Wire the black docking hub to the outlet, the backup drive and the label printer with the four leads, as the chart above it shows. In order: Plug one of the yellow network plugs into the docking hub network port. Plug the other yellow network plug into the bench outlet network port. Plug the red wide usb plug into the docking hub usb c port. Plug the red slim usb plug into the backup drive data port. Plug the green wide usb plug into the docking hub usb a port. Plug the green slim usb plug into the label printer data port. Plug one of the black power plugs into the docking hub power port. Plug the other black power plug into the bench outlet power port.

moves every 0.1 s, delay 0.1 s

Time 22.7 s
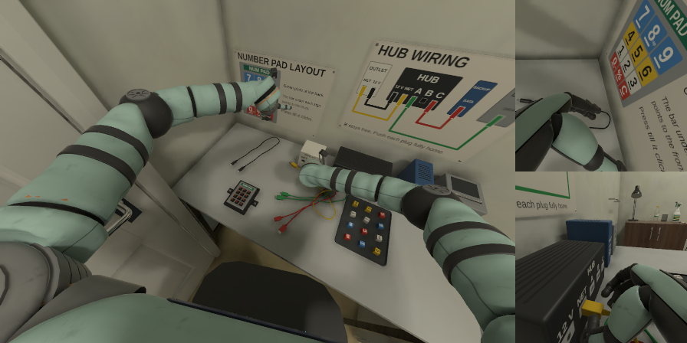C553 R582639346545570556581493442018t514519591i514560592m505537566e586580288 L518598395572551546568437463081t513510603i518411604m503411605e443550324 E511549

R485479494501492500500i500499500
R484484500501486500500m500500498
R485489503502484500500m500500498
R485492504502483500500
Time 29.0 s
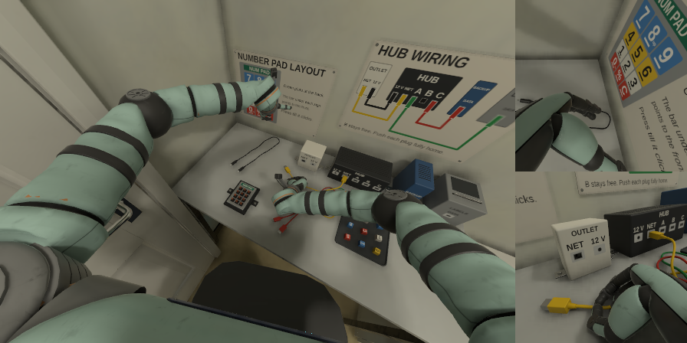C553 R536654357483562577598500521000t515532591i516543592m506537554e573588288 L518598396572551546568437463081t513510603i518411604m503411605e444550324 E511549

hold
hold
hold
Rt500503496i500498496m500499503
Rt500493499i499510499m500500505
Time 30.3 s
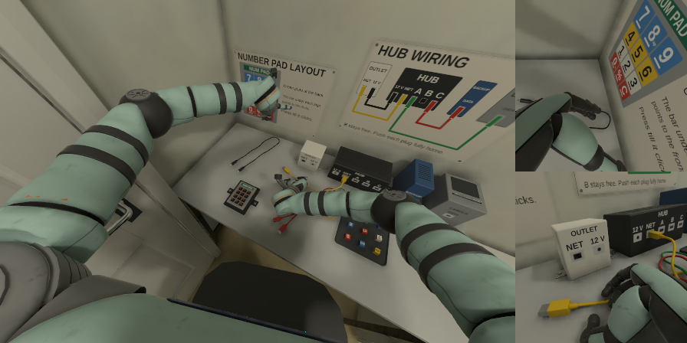C553 R536654357483562577598500521017t514519590i514560591m505537565e573588288 L518598396572551546568437463081t513510603i518411604m503411605e444550324 E511549

R501488496m500501500
R502481491
R504479482m500500498
R505481476
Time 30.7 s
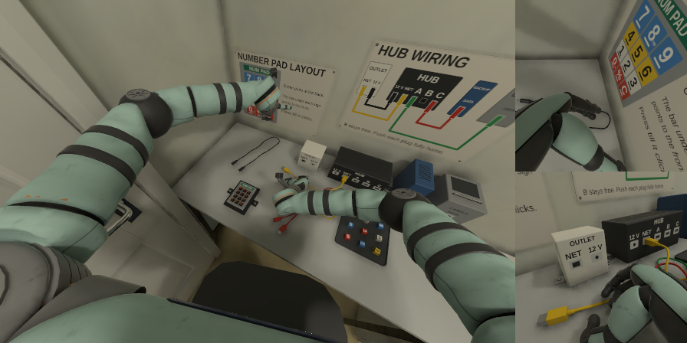C553 R537647353483562577598500521017t514519590i514560591m505537565e578586288 L518598395572551546568437463081t513510603i518411604m503411605e444550324 E511549

R505485479
R503489485m500499499
R501494492
hold
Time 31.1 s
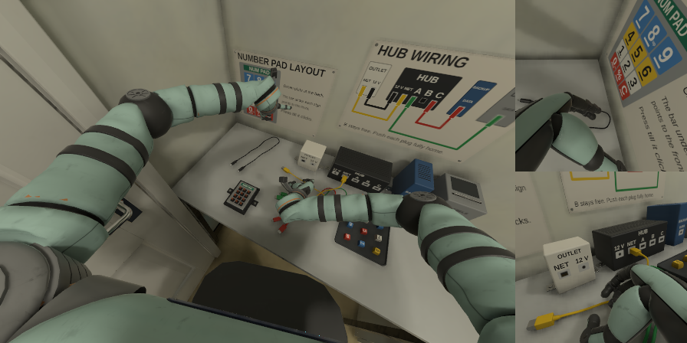C553 R538643346483562577598500521017t514519590i514559591m505537563e584586286 L518598396572551546568437463081t513510603i518411604m503411605e443550324 E511549

hold
R498495508500498500500 L498491494501496501500
R497492516500495501500 L497483488503492502500
R497491518501491501500 L497477485504490504500
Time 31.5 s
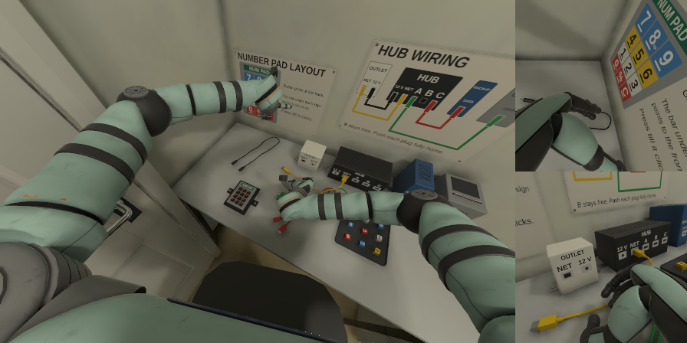C553 R537641350480561576597501525016t514519590i514559591m505536563e583583288 L517595393569551551571439466081t513510603i518411604m503410605e443547324 E511549

R498492517501488501500 L497473482504487505500
R500494515500486501500 L497471479504485506500
R502496513500485500500 L497471477504484506500e517464495
R502498510501484500500 L497473477503483507500
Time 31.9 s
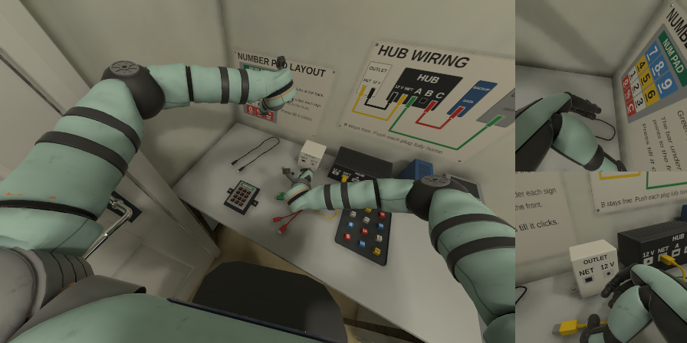C553 R536639357464561571590501544017t514519590i514559591m505536563e586574291 L515583385552552568582446478081t513510603i518411604m503410605e447534323 E511549

R502500507501484500500 L496474477503482508500
R502502504500484500500 L496476477503483508500e528471489
R502503502500485500500 L496478478503483507500e530472487
R502503501500487500500 L496480478503482508500
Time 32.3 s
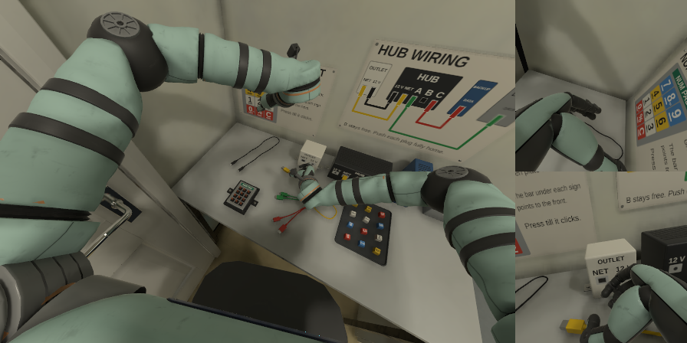C553 R537641360449560561577500564017t514519590i514559591m505536563e590569291 L512573377527553581590456498081t513510603i518411604m503410605e457520318 E511549

R501503501500489500500 L496483478502483508500
R501503500500492499500 L496486478501483508500
R500502500500494499500 L496487478501483508500
L496490479501484508500
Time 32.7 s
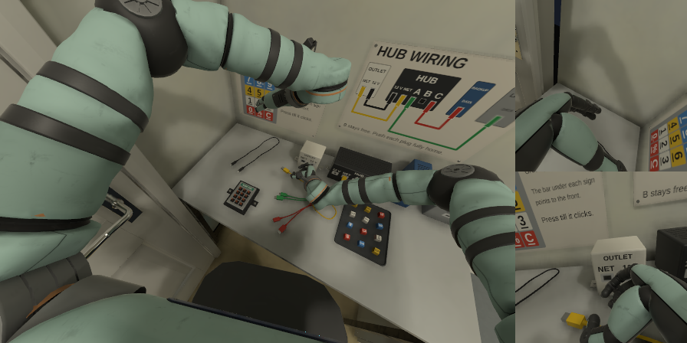C553 R537643360441560554568500574017t514519590i514559591m505536563e591568291 L510568368500552585592467520081t513510603i518411604m503410605e469514312 E511549

L496492480500485507500
L496494483500487506500
L497497487500490505500
R499498499 L498498493500494503500
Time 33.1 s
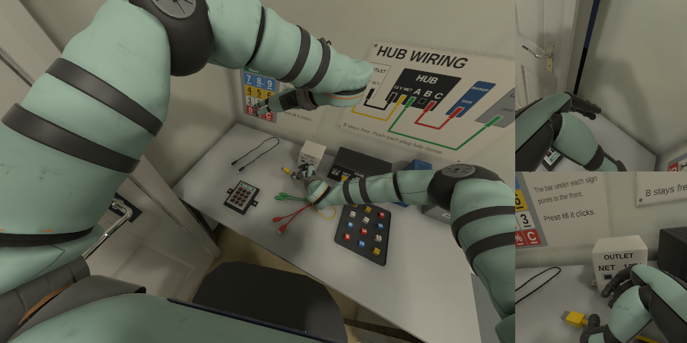C553 R537643360441560554567500574017t514519590i514559591m505536563e591568291 L508566361478551584589475538081t513510603i518411604m503410605e477513308 E511549

hold
hold
hold
hold
L498499498
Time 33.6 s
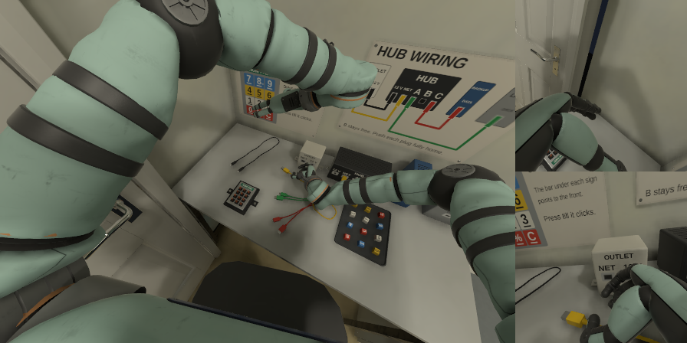C553 R537643360441560554567500574017t514519590i514559591m505536563e591568291 L508565360476551583589476540081t513510603i518411604m503410605e478513307 E511549

R499498499 L497499499
hold
hold
hold
R492504505500501500500
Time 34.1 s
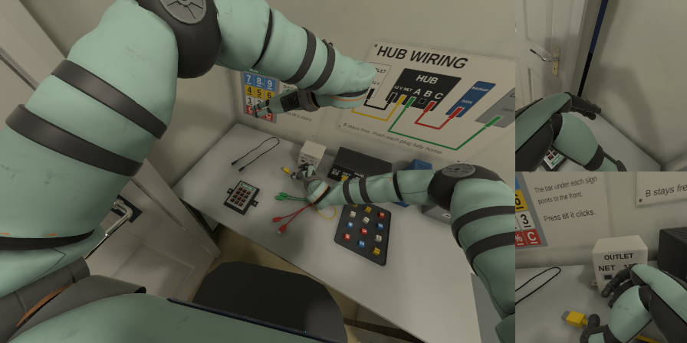C553 R537643360441560554567500574017t514519590i514559591m505536563e591568291 L507566360476551583589476540081t513510603i518411604m503410605e478513307 E511549

R485511511500502500500
R481516514500502500500
R482517514500502500500
R488515509
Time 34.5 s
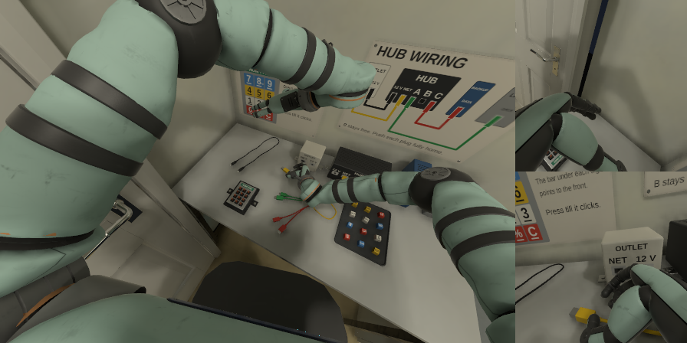C553 R531649366442560555569500572017t514519590i514559591m505536563e580575293 L507566360476551583589476540081t513510603i518411604m503410605e478513307 E511549

R494512503
R497506500 L500498498
R499501499
hold
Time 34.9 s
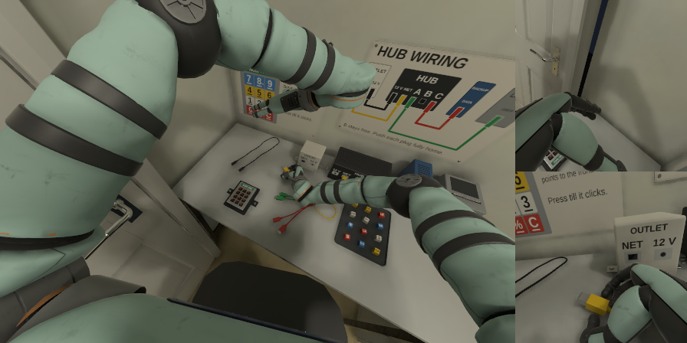C553 R528654368443560555570500572016t514519590i514559591m505536562e577578293 L507565360476550583589476540081t513510603i518411604m503410605e478513307 E511549

hold
hold
Rt500504501i500496501
hold
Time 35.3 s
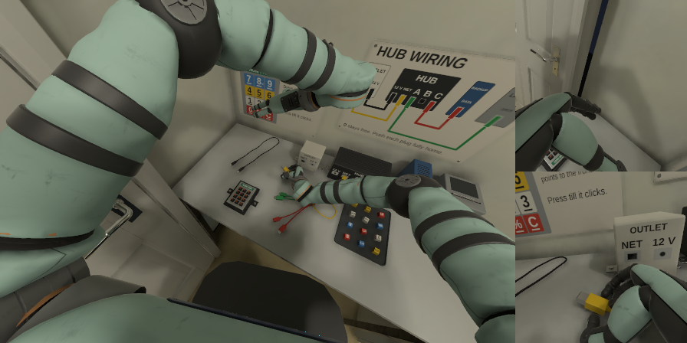C553 R529654368443560555570500572016t514519590i514559591m505536561e577578293 L508566360476551583589476540081t513510603i518411604m503410605e478513307 E511549

Rt501504500i501495500
Rt501503500i501495500
Ri501495500
Rt500502500i500495500
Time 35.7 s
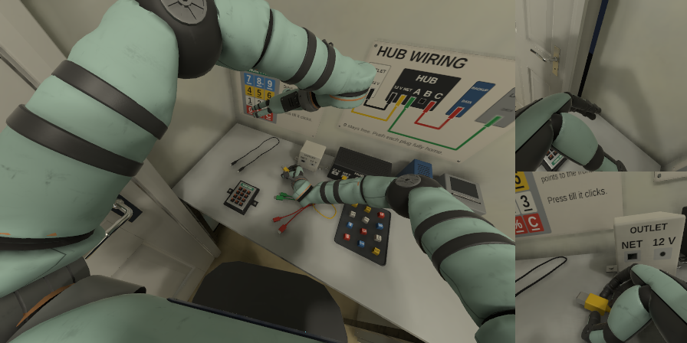C553 R529654368443560555570500572009t515524591i515553592m505536561e577578293 L507566360476551583589476540081t513510603i518411604m503410605e478513308 E511549

Rt500503500i500500499
Ri500501499
Rt499499499i500498499
Rt500504497i501492497m500500499
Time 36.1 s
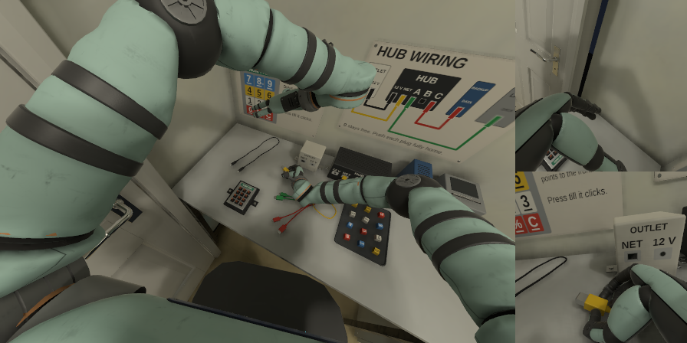C553 R529654368443560555570500572006t515526591i515553592m505536561e577578293 L507566360476551583589476540081t513510603i518411604m503410605e478513307 E511549

Rt501510495i502488494m500500498
Rt502513494i503487493m500500497
R499497499m500500497
R499493499i503487493
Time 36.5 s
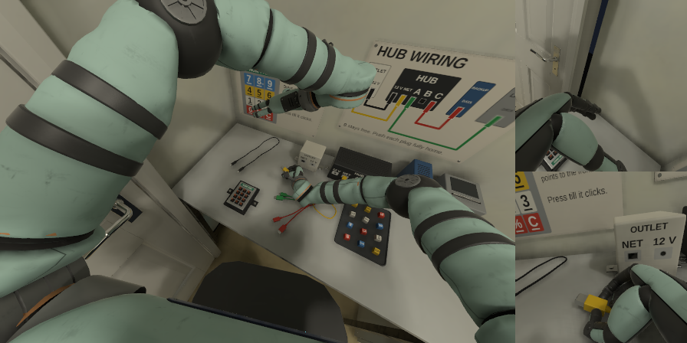C553 R528654368443560555570500572005t515526590i515550591m505536559e577578293 L507566360476551583589476540081t513510603i518411604m503410605e478513307 E511549

R499489499t501511495i502489494m500500497
R499487499t500507497i501492497
R499485499t500505497i501494497m500500497
R500486499
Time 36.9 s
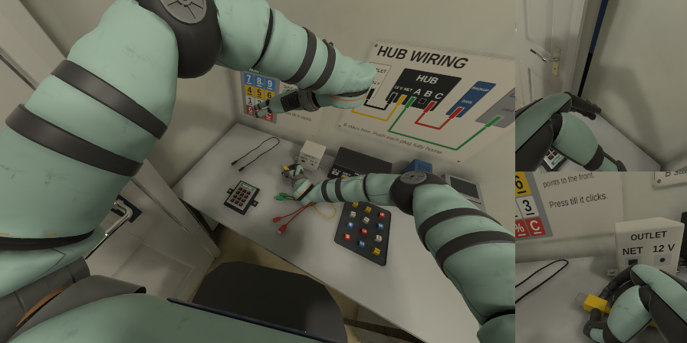C553 R528650368443560555570500572005t515526591i515550592m505536555e579574293 L507566360476551583589476540081t513510603i518411604m503410605e478513307 E511549

R500489499m500501498
hold
hold
hold
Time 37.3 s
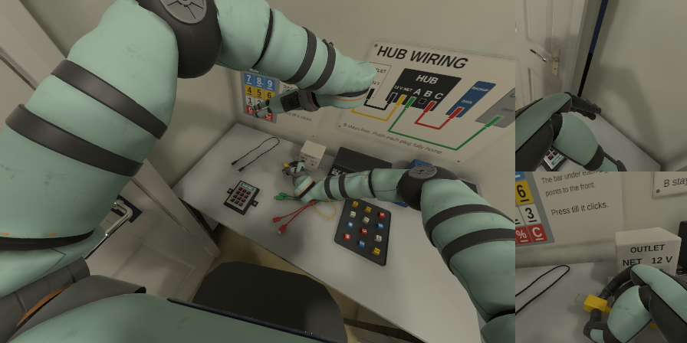C553 R529647368443560556570500572006t515525590i515550592m505537553e580572294 L507566360476551583589476540081t513510603i518411604m503410605e478513307 E511549

hold
R498488498
R498478498e503481506
R498476497t500506498i501493497e500475508
R497479496t501508497i502492496e501480505
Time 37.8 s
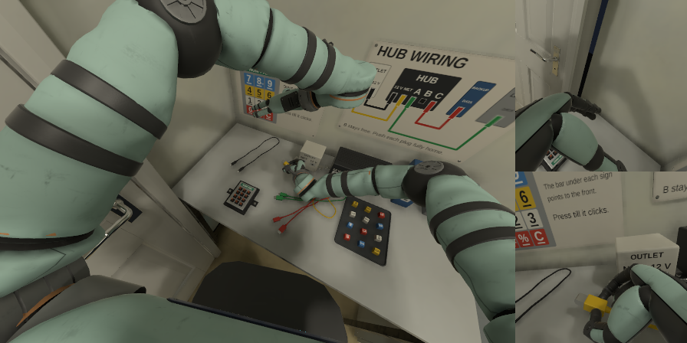C553 R528641367443560556570500572006t515525590i515550592m505537553e581565296 L507565360476551583589477540081t513510603i518411604m503410605e478513307 E511549

R498486497t501509496i502491495e501489502
Rt501508497m500501499
Rt501506498i501494497
hold
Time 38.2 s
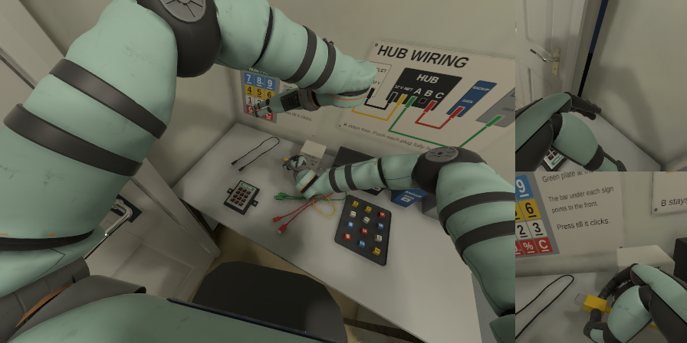C553 R528636366443560556570500572006t515525590i516550592m505538553e582562296 L507565360476551583589476540081t513510603i518411604m503410605e478513307 E511549

hold
B502505500
R499498499 B505517499
B509532499
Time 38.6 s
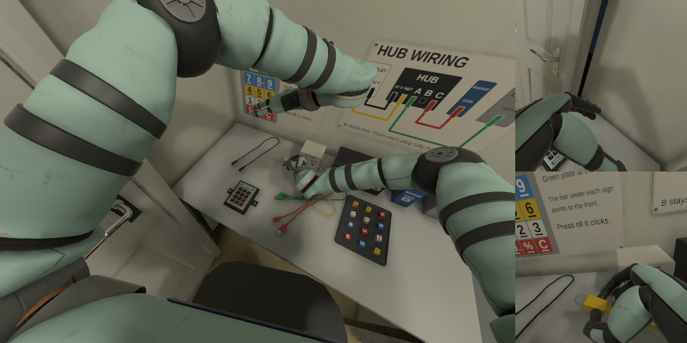C552 R527636367442560556570500572006t515525590i516550592m505538552e579562298 L507565360476550583589477539081t513510603i518411604m503410605e475513309 E511549

B513542499
B514545499
B512540499
B508528499
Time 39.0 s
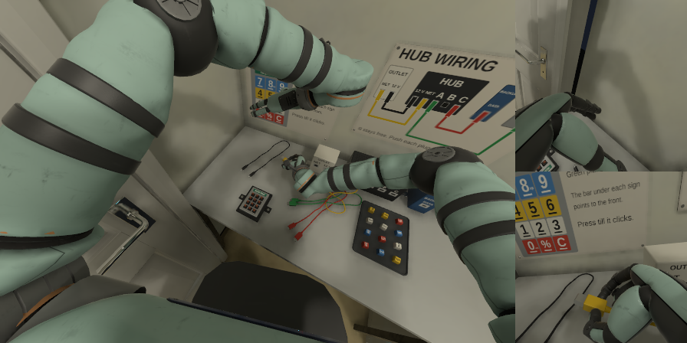C553 R528637366443561555570500572006t515525590i516550592m505538552e581562296 L507566360477551583589476540081t513510603i518411604m503410605e477513308 E511549

B504512499
hold
hold
hold
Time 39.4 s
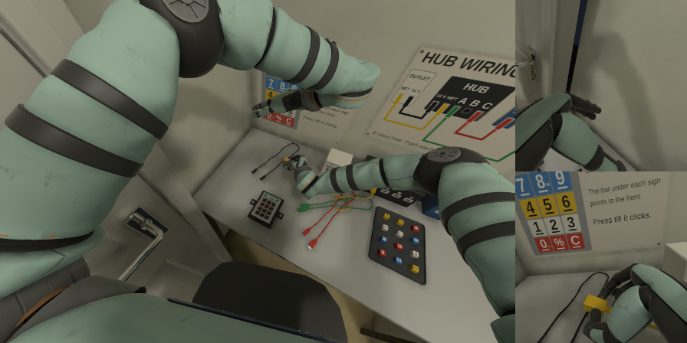C553 R528636366443560556570500572006t515525590i516550592m505538552e583562296 L508565359476550583589477539081t513510603i518411604m503410605e479513307 E511549

hold
hold
hold
hold
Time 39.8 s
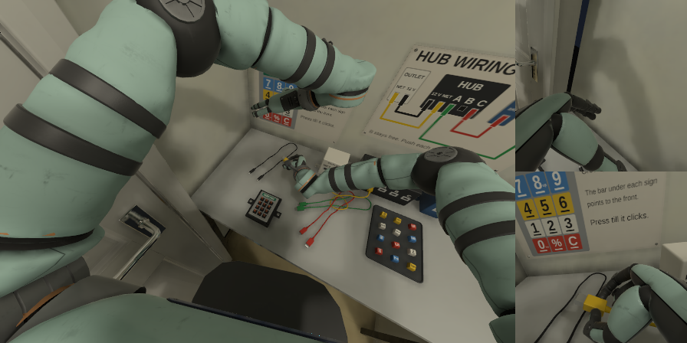C553 R528636366443560555570500572006t515525590i516550592m505538552e582562296 L507565360477551583589476540081t513510603i518411604m503410605e478513307 E511549

hold
hold
hold
hold
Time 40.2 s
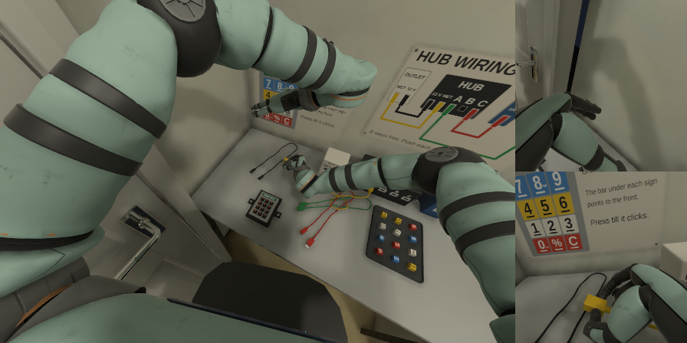C553 R528636366443560556570500572006t515525590i516550592m505538552e581562296 L507565360476550583589477540081t513510603i518411604m503410605e477513307 E511549

R501499498500503500500
R504500496500506499500
R507500494499509499500
R509500493499512499500
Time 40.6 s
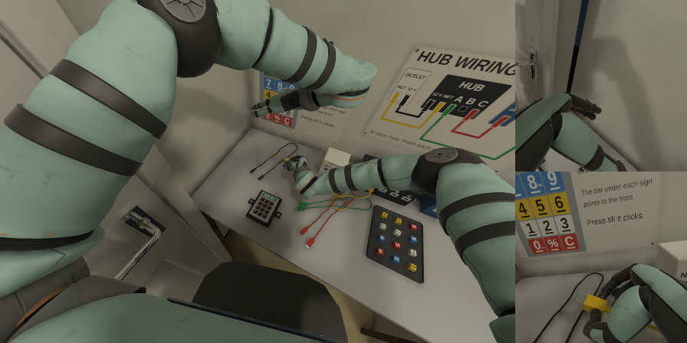C553 R529637365447561559574500567006t515526590i516550592m505538552e582563296 L507565360476551583589476540081t513510603i518411604m503410605e478513307 E511549

R511500492499514499500
R512501491499516499500t501506498i500493496
R513501491499518499500t502507497i501492495
R513500491498518499500t501509496i501491494
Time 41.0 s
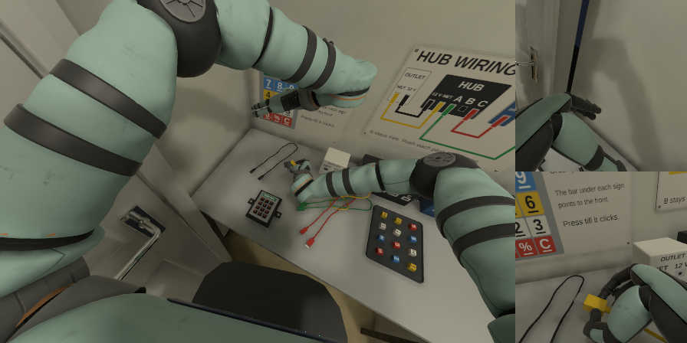C553 R535638362462563568587500549006t515525591i515550592m505538552e582567295 L507565360476551583589476540081t513510603i518411604m503410605e478513307 E511549

R513500491498518499500t501511496i502490494
R514499491499518499500t501512495i502489494
R514499491499518499500t501513494i503488493
R513499492498518500500
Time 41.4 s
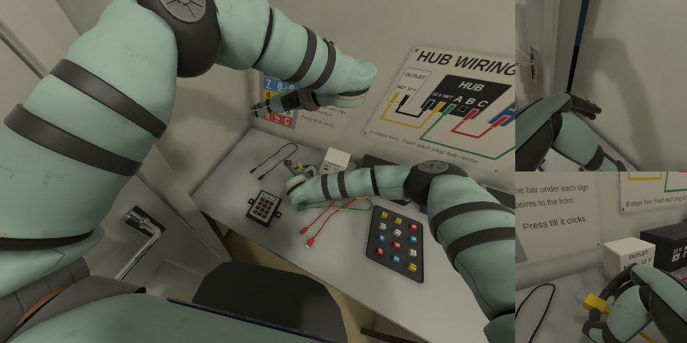C553 R543638359482565574597500524006t516525591i515549591m505538552e581571294 L507565360476551583589476540081t513510603i518411604m503410605e478513307 E511549

R513499492498518500500t501515493i503487492
R514498492499518499500
R514498493499518500500
R514498493498517500500
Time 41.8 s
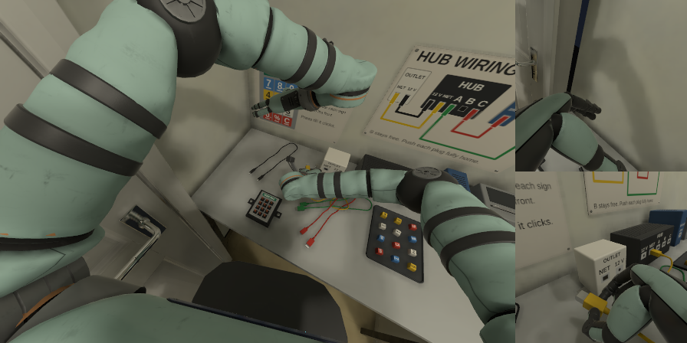C553 R550638355502567574600501496006t517526591i515549591m505538552e579575293 L507565360476551583589476540081t513510603i518411604m503410605e478513307 E511549

R514500493498517500500t500510495i502490495
R514503494498518500500t499507497i501493497
R515505495499518500500
R514507496499517500500
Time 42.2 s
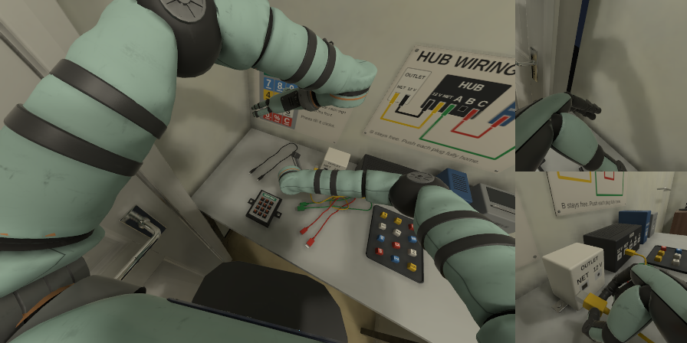C553 R557640353521569569595501470006t516526591i515549591m505538552e576578293 L507565360476551583589476540081t513510603i518411604m503410605e478513307 E511549

R513508497499515501500
R511508498499512501500
R508507500499509500500
R505505500499507500500
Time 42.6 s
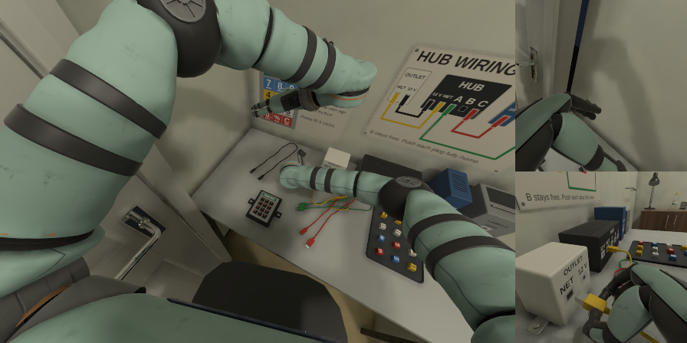C553 R563644352535570562587501450006t516525591i515549592m505538552e572581292 L507565360476551583589476540081t513510603i518411604m503410605e478513307 E511549

R503501499
hold
hold
hold
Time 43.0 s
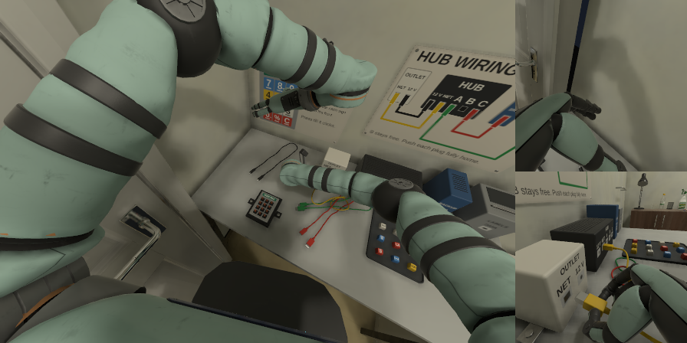C553 R565645352538571560584501446006t516525591i515550592m505538552e571582292 L507565360476551583589476540081t513510603i518411604m503410605e478513307 E511549

R501499503499495497500
R502499506497491494500
R501498504497493495500
hold
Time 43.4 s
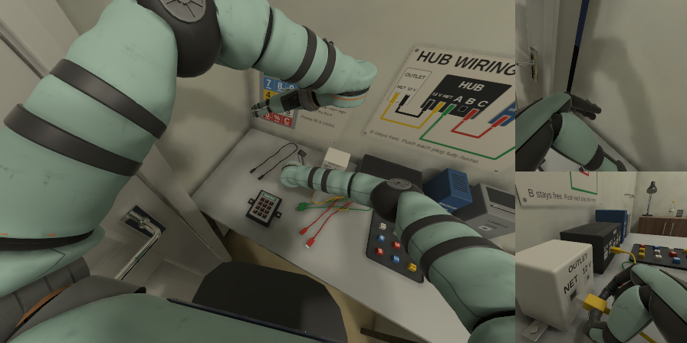C553 R565646354536571561588494454006t516525591i515550592m505538552e570582292 L507565360476551583589476540081t513510603i518411604m503410605e478513307 E511549

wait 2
R500498499
R501498500500499500500
R501498501
R501498501
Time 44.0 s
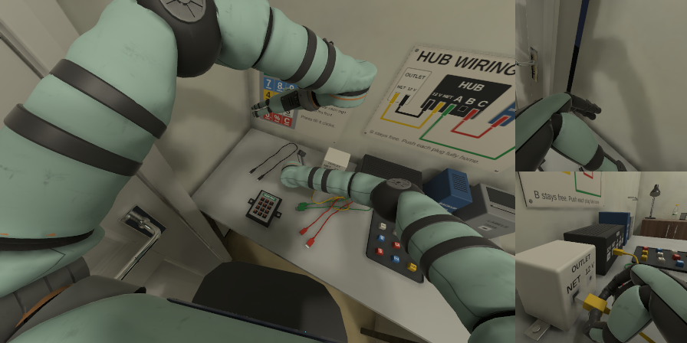C553 R566646355536571561589494455006t516525591i515550592m505538552e571582292 L507565360476551583589476540081t513510603i518411604m503410605e478513307 E511549

R501498501
R501498501
hold
hold
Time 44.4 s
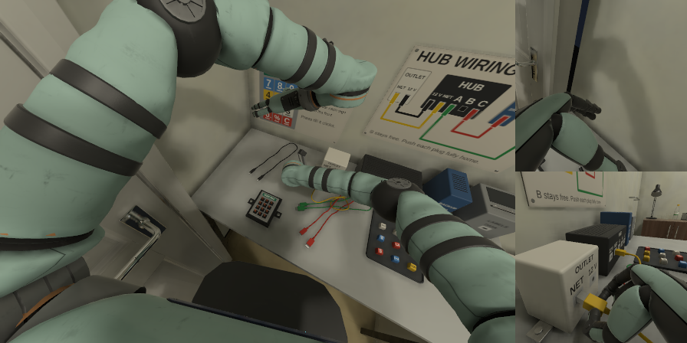C553 R566646356536571561589494455006t516525591i515550592m505538552e570582292 L507565360476551583589476540081t513510603i518411604m503410605e478513307 E511549

hold
hold
R500497500
R501496501
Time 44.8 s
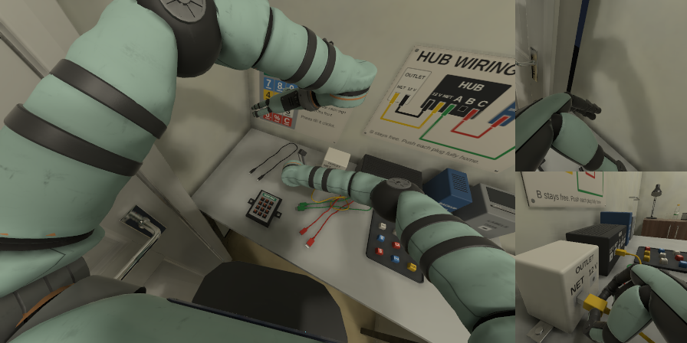C553 R566646356536571561589494455006t516525591i515550592m505538552e570581292 L507565360476551583589476540081t513510603i518411604m503410605e478513307 E511549

R501495501t499507497i502492496
R501495501t499509496i502490494
Rt500510496i502489494
Rt501512495i502488493
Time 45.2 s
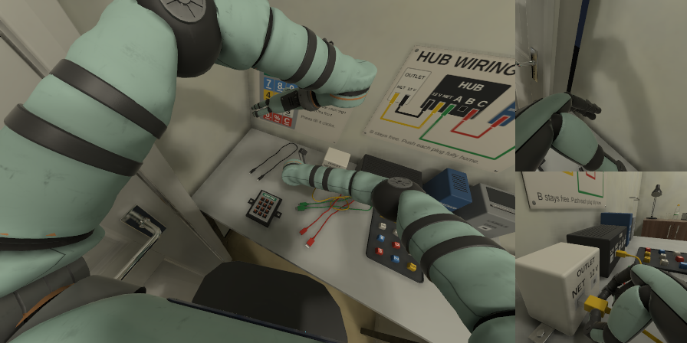C553 R567645357536571561589494455006t514525591i515550592m505538552e571581293 L507565360476551583589476540081t513510603i518411604m503410605e478513307 E511549

Rt502513494i503487492
Rt502514493i503486491
hold
R499498499500501499500t503522488i505480485m500499501
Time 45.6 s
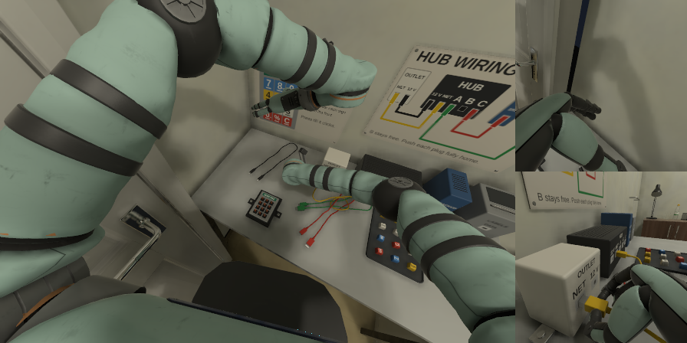C553 R567645357536571561589494455006t514525591i515550592m505538552e571581293 L507565360476551583589476540081t513510603i518411604m503410605e478513307 E511549

R499498499500504499500t504526484i506477481
R500498501501505500500t504526483i506476480
R501498502501505500500t503523487i505479484m500501499
R502497504500505500500t503522487
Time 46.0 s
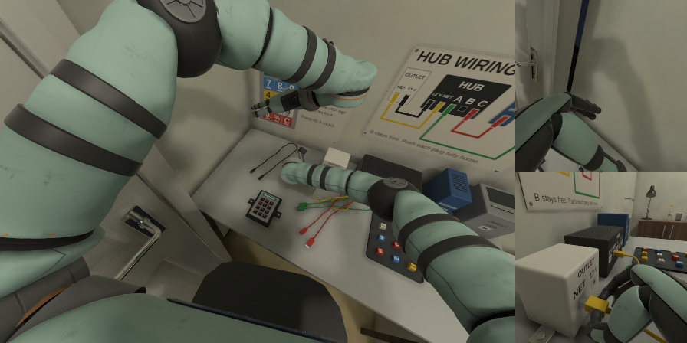C553 R567645357539570559586494450005t514526591i515550592m505537553e567582293 L508565360476551583589476540081t513510603i518411604m503410605e478513307 E511549

R503497505500505500500t504524485i506477482
R503498505t504526483i506476480
R504498505501501499500t505526483i506476479
R504498506501502499500
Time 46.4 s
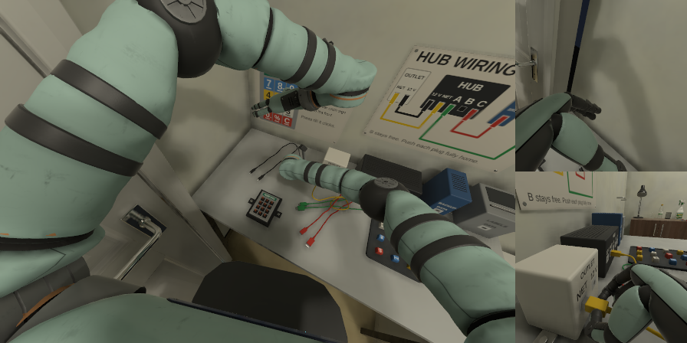C552 R567644358542570557584494445006t513526591i515550592m505538552e564582294 L508565361476550583589476540081t513510603i518411604m503410605e478513308 E511549

R504498507500503499500t505526482i506475480
R504498507500504499500
R504499506500505500500
R502499503500504500500
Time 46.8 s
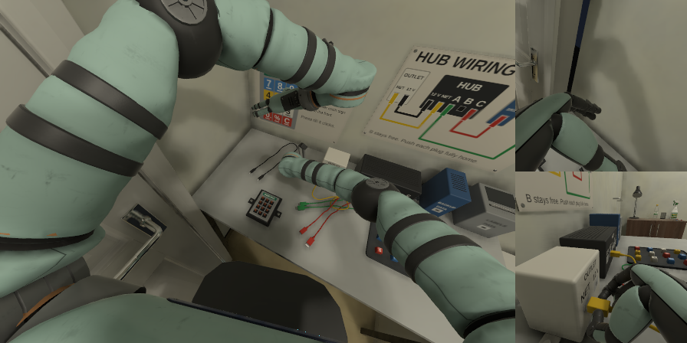C552 R568644360546570555580494441005t511527590i515551593m505538552e558583294 L508565361476550583589476539081t513510603i518411604m503410605e478513308 E511549

R501499500
R500499498500499500500
R500499497500497500500
R500499497
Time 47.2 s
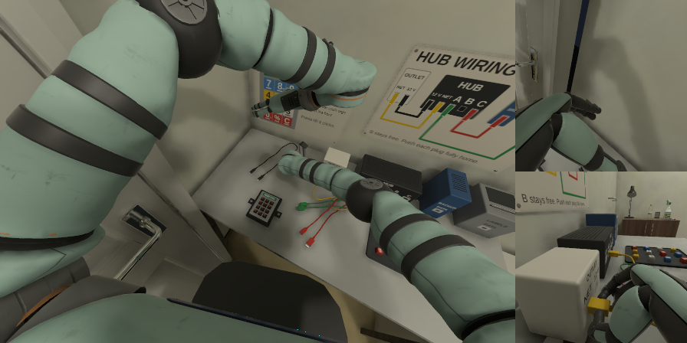C553 R568644359547570555580494440005t511527590i515551593m505538552e560582293 L508565361476551583589476540081t513510603i518411604m503410605e478513308 E511549

hold
hold
hold
Rt506524484i505475479
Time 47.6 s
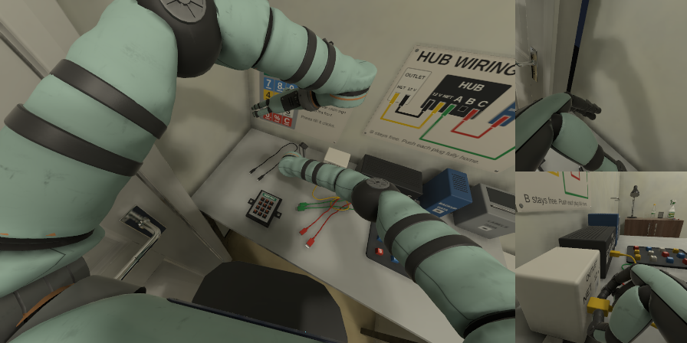C553 R568644359546570555580494441005t512527590i516551593m505538552e560582293 L507565360476551583589476540081t513510603i518411604m503410605e478513307 E511549

Rt503512494i502486492
Rt500499500i500499500
Ri499501500
Rt499498500i499502500
Rt500498500i500503500
Rt500497500i500503500
Rt501495500i499506499m500499504
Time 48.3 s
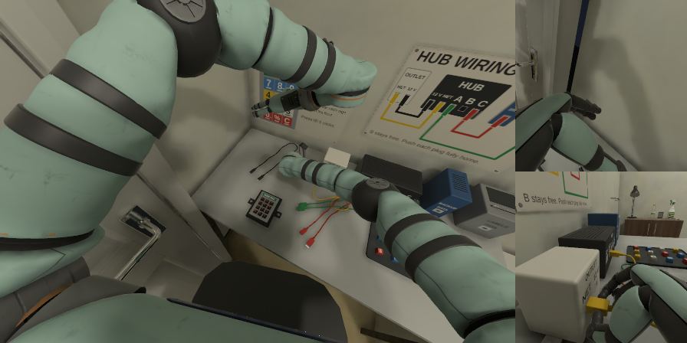C553 R568644359546570555580494441009t512525590i516553593m505538552e560582293 L507565360476551583589476540081t513510603i518411604m503410605e478513307 E511549

Rt502497500i499504499m500499505
Rt502499500i499502499m500498507
Rm500499506
Ri500499499m500500506
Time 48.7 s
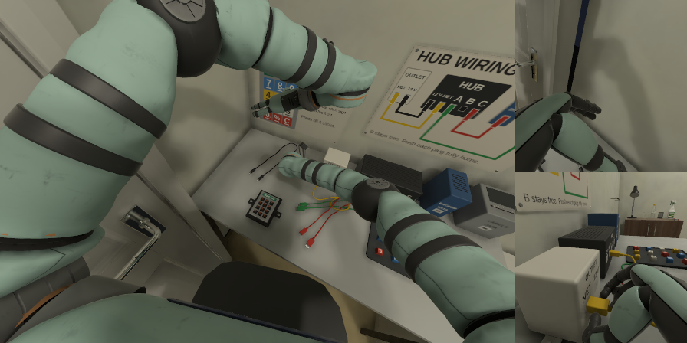C553 R568644359546570555580494441013t514521590i514558592m505536558e560582293 L507565360476551583589476540081t513510603i518411604m503410605e478513307 E511549

hold
R497493496m500501504
R493484492m500501504
R493474492501498499500m500500501
